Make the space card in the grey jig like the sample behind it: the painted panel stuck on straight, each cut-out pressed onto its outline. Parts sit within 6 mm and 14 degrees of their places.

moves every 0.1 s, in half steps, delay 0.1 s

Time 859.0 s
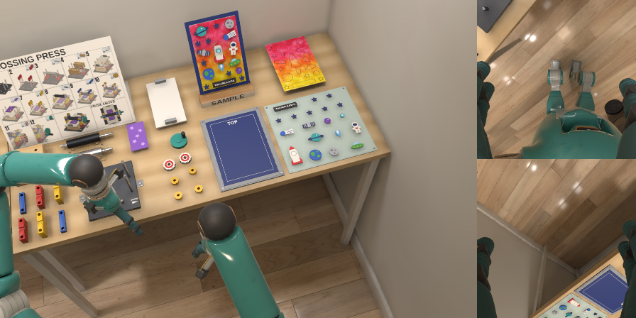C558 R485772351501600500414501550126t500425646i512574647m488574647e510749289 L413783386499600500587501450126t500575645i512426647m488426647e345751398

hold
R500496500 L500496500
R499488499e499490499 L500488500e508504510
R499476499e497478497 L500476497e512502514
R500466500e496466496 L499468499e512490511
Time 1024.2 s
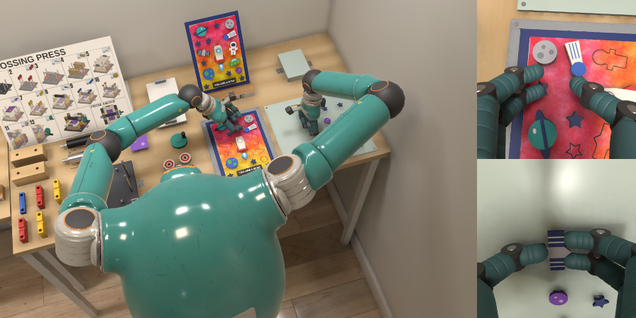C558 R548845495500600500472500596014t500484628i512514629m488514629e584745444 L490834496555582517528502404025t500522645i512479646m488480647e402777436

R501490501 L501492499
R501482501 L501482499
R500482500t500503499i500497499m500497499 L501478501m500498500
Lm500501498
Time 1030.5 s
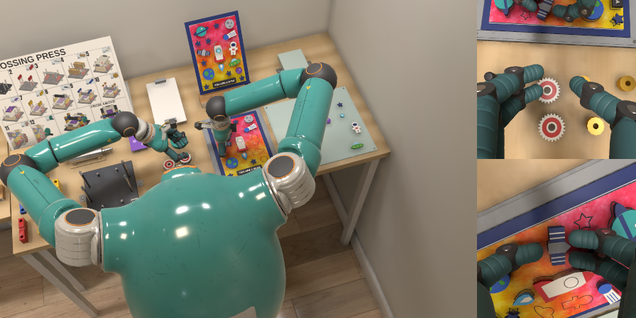C558 R478841477501599512506488599024t500479629i512519631m488519631e547754469 L448824463555582516528500404026t500522645i512479646m488478647e352771414

hold
R500498500
R500488500
R501478501500498500500
R509470505500492500500e511472497
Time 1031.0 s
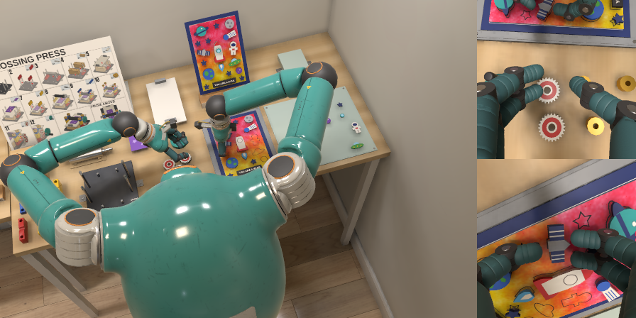C558 R478840477501599512506488599025t500478629i512521631m488520631e547753469 L448824463555582516528500404026t500522645i512479646m488478647e352771414

R520468508499484501500
R538470515497474500500
R556476524497468500500
R565484529497464500500
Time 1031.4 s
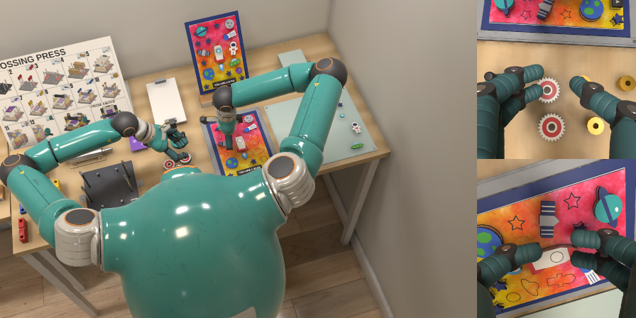C558 R484833480499599511491489599025t500478629i512521631m488520631e553747467 L448824463555582516528500404026t500522645i512479646m488478647e352771414

R568494529497464497500
R569500531497464497500
R569502531499464499500
R569500531499464499500
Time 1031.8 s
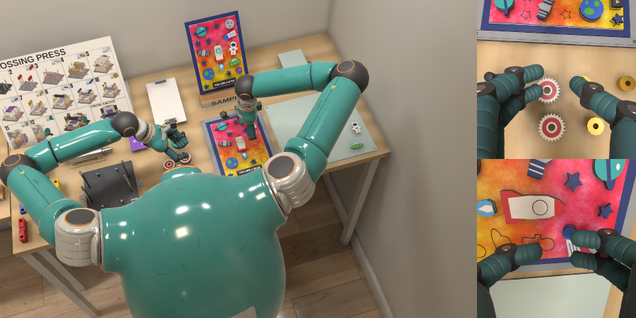C558 R499832486497600508465491593025t500478629i512521631m488520631e565744460 L448824463555582516528500404026t500522645i512479646m488478647e352771414

R569500531499464499500e536484473
R569500531497464497500
R569500531497464497500
R569500531497464497500
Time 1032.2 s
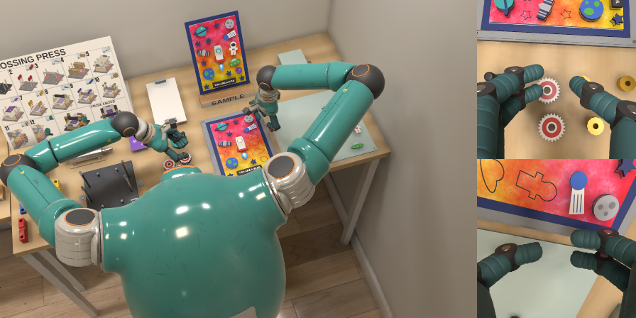C558 R513832493496600506442493581025t500478629i512521631m488520631e573741454 L448824463555582516528500404026t500522645i512479646m488478647e352771414

R569500531499462499500
R568500529500462497500
R568500529500464497500
R569500531498464496500
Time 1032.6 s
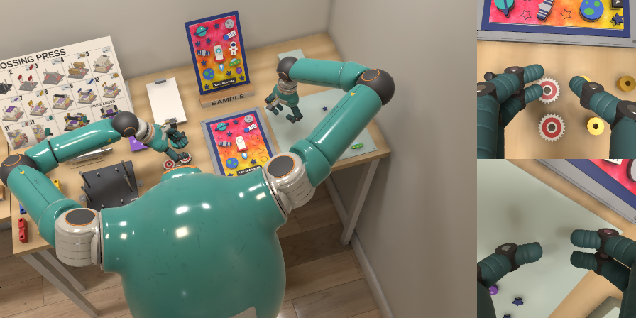C558 R528832499496600503422495563025t500478629i512521631m488520631e578740450 L448824463555582516528500404026t500522645i512479646m488478647e352771414

R569502531498464496500 L503502503
R568506529500464497500 L520508510
R568506529500464497500e504500496 L541514521499500499500
R569508531498464496500 L564520531
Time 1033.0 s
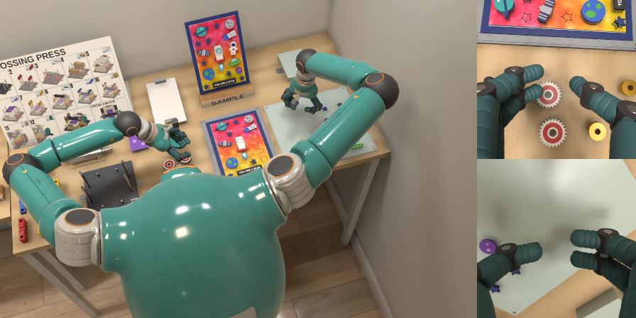C558 R543833505497600501409497540025t500478629i512521631m488520631e581741447 L450825465555582516528500404026t500522645i512479646m488478647e353772415

R567510531500464497500 L578524539
R568512529500462497500 L586528543
R565510529500464497500 L584526541
R551508522500472497500 L565520532
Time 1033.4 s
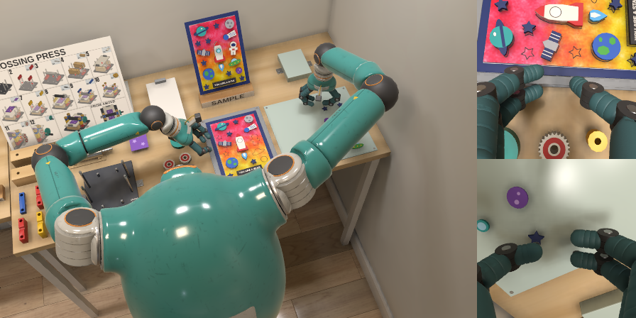C558 R558835512499600500401499514025t500478629i512521631m488520631e581743447 L467830473555582515528499404026t500522645i512479646m488478647e368777425

R536506514500480497500 L545514522
R517502508 L522508512
R506500503
L500500500
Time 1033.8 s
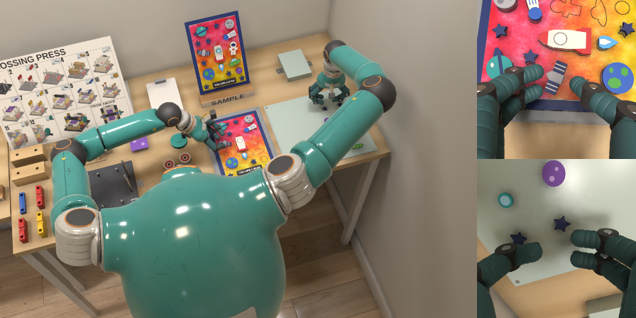C558 R564836515500600500400500503025t500478629i512521631m488520631e580746448 L476833477555582515528499404026t500522645i512479646m488478647e379779430

R500500500
R500502500
R498510496
R497518492 L501500499
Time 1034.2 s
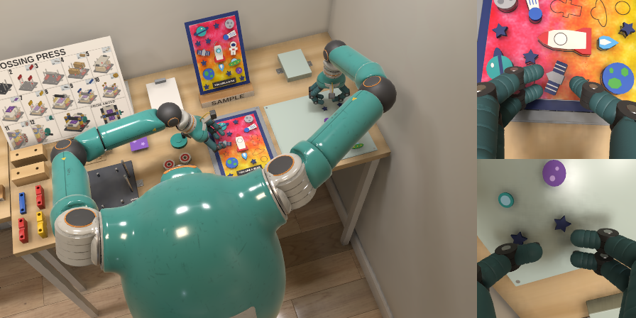C558 R564836515500600500400500503025t500478629i512521631m488520631e580746448 L476833477555582516528500404026t500522645i512479646m488478647e379779430

R495522490 L515496489
R495524490 L530492482
R497524492 L527500482
R498524490 L515512489
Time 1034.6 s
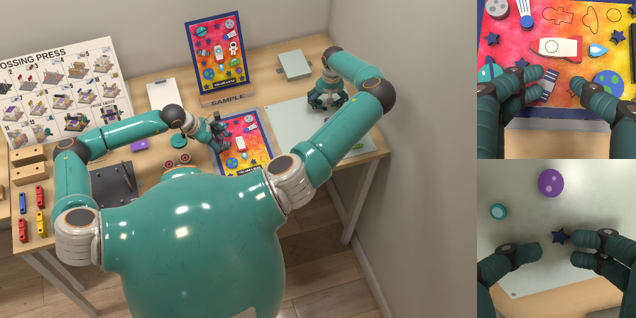C558 R563841513500600500400500503025t500478629i512521631m488520631e581747448 L480832475555582516528500404026t500522645i512479646m488478647e381779430

R498520493 L507518495
R499516499 L503514500
R501510501 L500512500
R503508500m500501500 L499514499
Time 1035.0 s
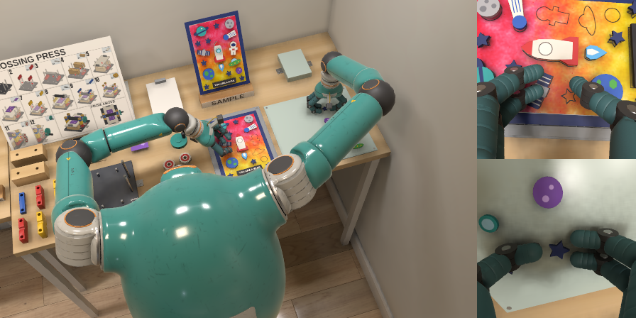C558 R563845512500600500400500503025t500478629i512520630m488520630e580749448 L481834474555582516528500404026t500522645i512479646m488479646e382780430

Rt500499500i500501500 L500514497
hold
Rt500499501i500501501
Rm500501501 Lm500499502
Rt500504501i500497501m500497501
Ri500496501m500496501
